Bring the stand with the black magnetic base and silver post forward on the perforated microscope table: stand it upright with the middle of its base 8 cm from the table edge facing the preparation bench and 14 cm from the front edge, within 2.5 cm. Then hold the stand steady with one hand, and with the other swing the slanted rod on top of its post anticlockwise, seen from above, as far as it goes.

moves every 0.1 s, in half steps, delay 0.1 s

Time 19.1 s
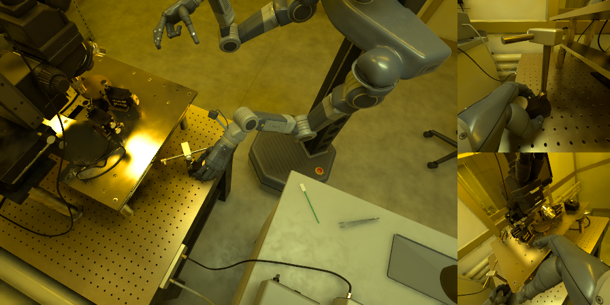C562 R464640421511551415401504490096t515488623i523606624m506606625r490540566l479539560e505687485 L479714349439579505520510598043t520473623i521413625m502416626r488417622l472420609e579719394

R497502495 L496496505501498502500t500467486i500526497m502518497r500505499
R498500494 L499496506
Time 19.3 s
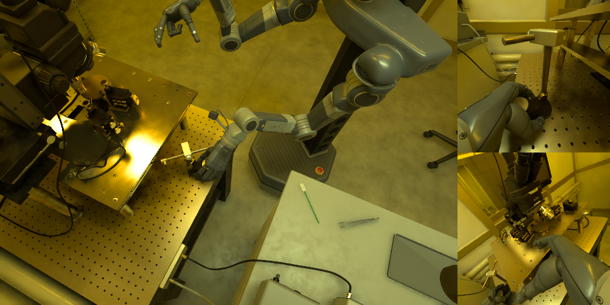C562 R463641421511551415401505490096t515488623i523606624m506606625r490540566l479539560e505687485 L478714349439579504519509598043t520473623i520414625m503416627r488418622l472420610e579719394

L498496504
Lt500466485m502518496r500505500l500501500
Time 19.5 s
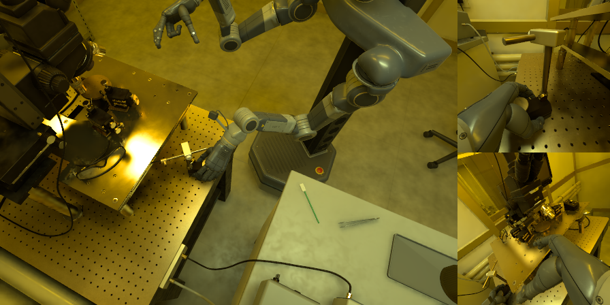C562 R463641420511551415401505489096t515488623i523606624m506606625r490540566l479539560e505687484 L478714349439579504519509598043t520473623i521414625m503417627r488418621l472420610e578719394

R503500500
hold
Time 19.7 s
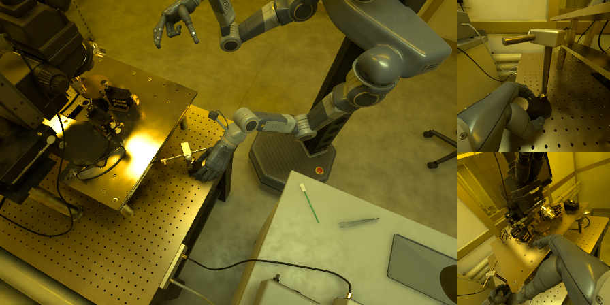C562 R463641420511551415401504490096t515488623i523606624m506606625r490540566l479539560e505687484 L478714349439579504519509598043t519473623i521414625m503417627r488419622l472421610e578719394

hold
R502498503
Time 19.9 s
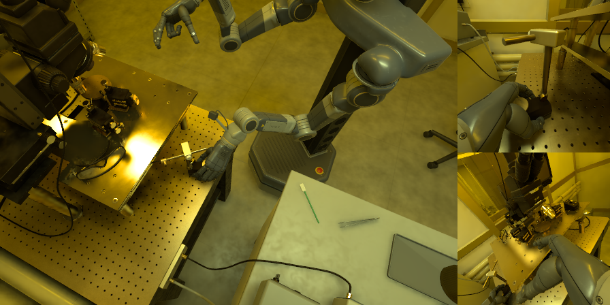C562 R463641420511551415401504490096t515488623i523606624m506606625r490540566l479539560e505687484 L478714349439579504519509598043t519474623i521414625m503417627r488419622l472421610e578719394

hold
hold
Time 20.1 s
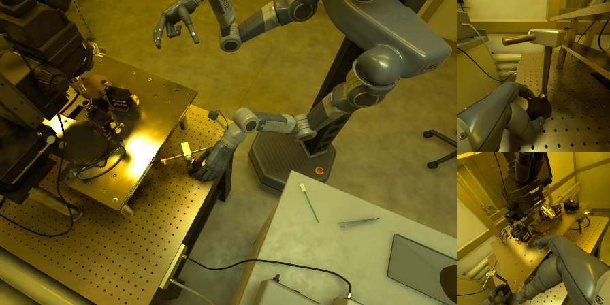C562 R463641420511551415401505490096t515488623i523606624m506606625r490540566l479539560e505687484 L478714349439579504519509598043t519474623i521414625m503417627r488419622l472421610e578719394

L504498509500502500500
L509500516503504500500
L516500526504504499500
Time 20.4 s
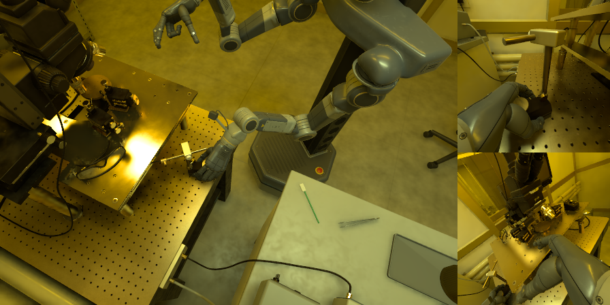C562 R463641420511551415401505490096t515488623i523606624m506606625r490540566l479539560e505687484 L479714349439579504519509598043t520473623i521413625m503416627r488418622l472421609e579719394

L523500536
R505496504 L527500542t499470487i499531495m501523494r500506499
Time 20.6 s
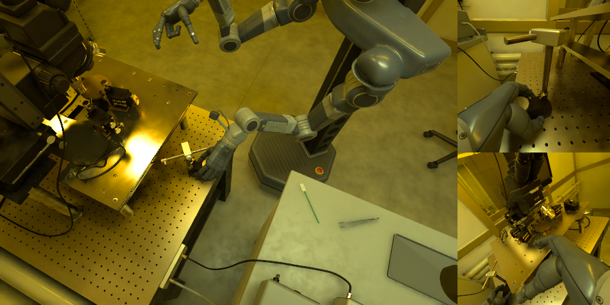C562 R463641420511552415401505490096t515488623i523606624m506606625r490540566l479539560e505687484 L480714351439579506520508598043t520471623i522412625m504414627r488416622l472419609e581720394

L525500536
L521500529502496499500
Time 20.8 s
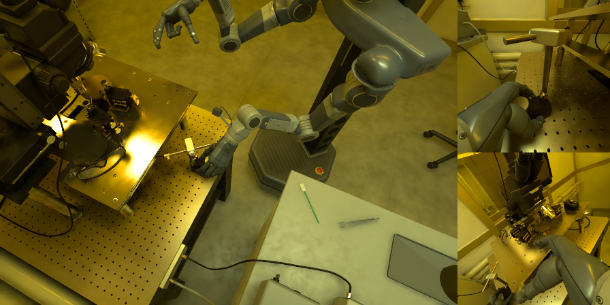C562 R463641421511551415401504490096t515488623i523606624m506606625r490540566l479539560e505687484 L483714355439579506520508598043t520472623i522413625m504416627r488417621l472420609e584721394

R502500499 L518500529502492499500
L513500532502482499500i499528496m500520496
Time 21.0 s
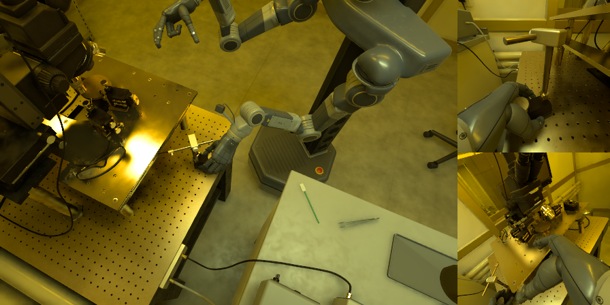C562 R463641420511551415401505490096t515488623i523606624m506606625r490540566l479539560e505687484 L484714357439579505518508598043t520473623i522413625m504416626r488418621l472420609e585721395

L510500535502470499500
L505500538500464500500
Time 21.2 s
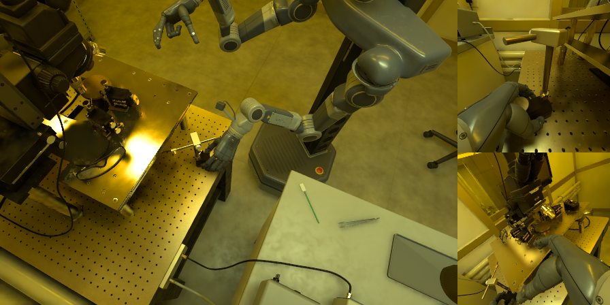C562 R463641420511551415401505490096t515488623i523606624m506606625r490540566l479539560e505687484 L485714360439580500510508599043t520473623i522413625m504416626r488418621l472420609e584720396

L502500538500462500500
L498500538503462500500
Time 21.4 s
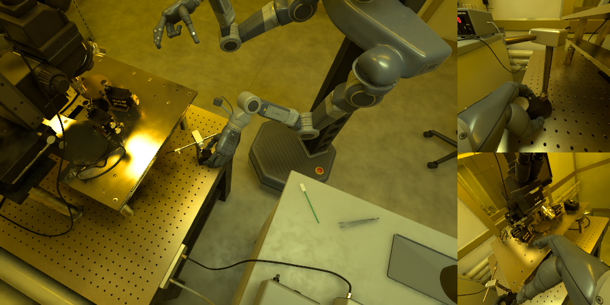C562 R463641420511551415401504490096t515488623i523606624m506606625r490540566l479539560e505687484 L486714363440579491496508600043t520473623i522413625m503416627r488418621l472420609e581719399

L496500539503464500500
L497500544500478500500
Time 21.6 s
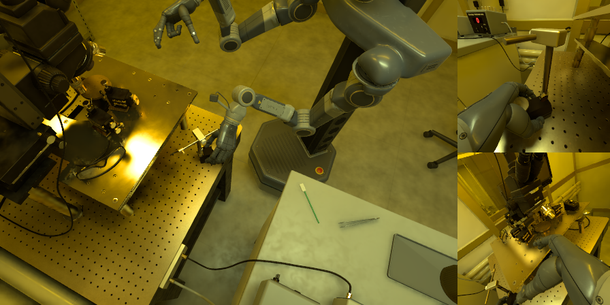C562 R463641420511551415401504490096t515488623i523606624m506606625r490540566l479539560e505687484 L486714365441579483482507598043t519473623i522414625m503416627r488418621l472420609e577717402

L497500548
L500500549
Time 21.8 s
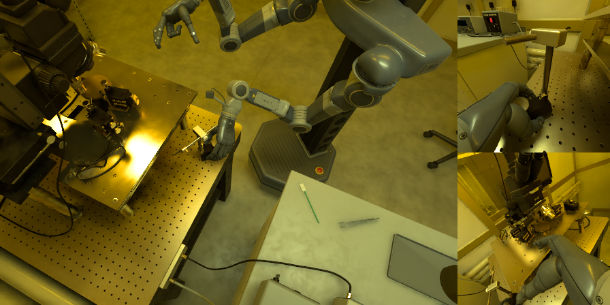C562 R463641420511551415401505490096t515488623i523606624m506606625r490540566l479539560e505687484 L486714369443579479475508597043t520473623i522413625m503416627r488418621l472420609e576716403

R503498500 L501500546
L502500523
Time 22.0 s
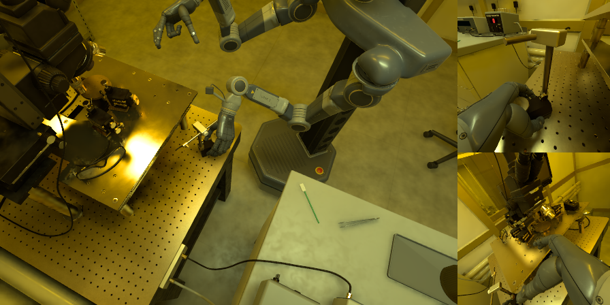C562 R463641420511551415401505490096t515488623i523606624m506606625r490540566l479539560e505687484 L486714373443579479475508596043t520473623i522413625m503416627r488418621l472420609e576716404

L502500506i498530495m501522494
L504500502
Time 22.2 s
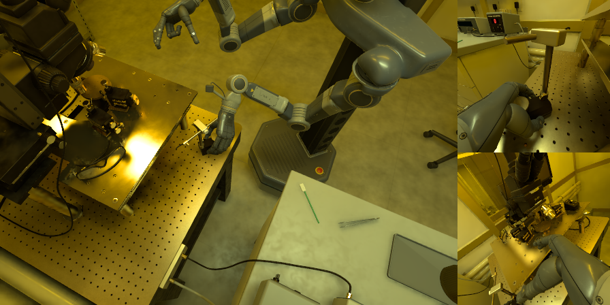C562 R463641420511552415401505490096t515488623i523606624m506606625r490540566l479539560e505687484 L486714373443579479475508597043t520473623i522413625m503416627r488417621l472420609e576716404

hold
hold
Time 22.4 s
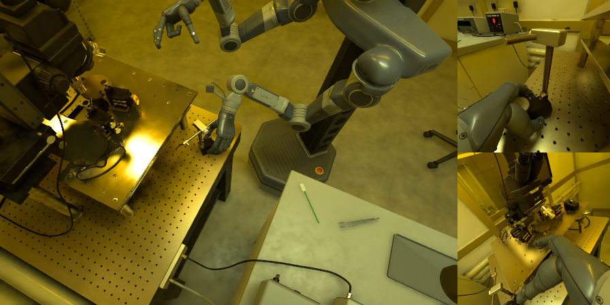C562 R463641421511551415401504490096t515488623i523606624m506606625r490540566l479539560e505687484 L486714373443579479476508597043t520473623i521414625m503416626r488418621l472421609e576716404

L502500506
Rt500503501i500495501m500497500 Lt499473490i499523498m501516497r500504500
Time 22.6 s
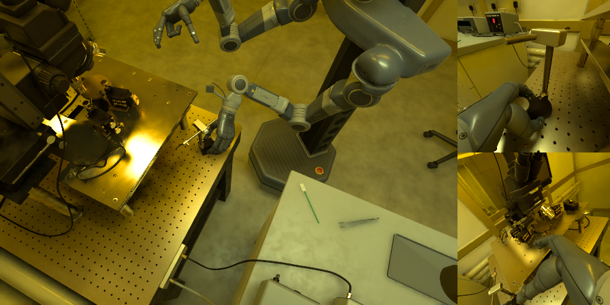C562 R463641420511551415401504490096t515488623i523606624m506606625r490540566l479539560e505687484 L486714373443579479476508597043t520473623i521414625m503416626r488418621l472421609e576716404

R507502485510498503500t500505501m500495500 Lt499489497i500509500m500506499r500501500
R513504469519496506500 Lt500501500i500499500m500499500r500499500l500499500
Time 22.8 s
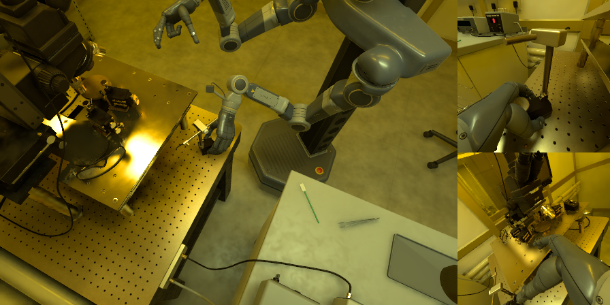C562 R463641420511552415401504490096t515489623i523602625m506605625r490540566l479539560e505686484 L486714373443579479476508597044t520474623i521414625m504416626r488418621l472421609e576716404

R517504454526494509500t500504501i500497500l500500499 Lt500502500i500498500m500498500r500498500l500498500
R519506447531494510500t500501500i501500500m500498500 L502500503t500503500i500498500m500498500r500497500l500496500
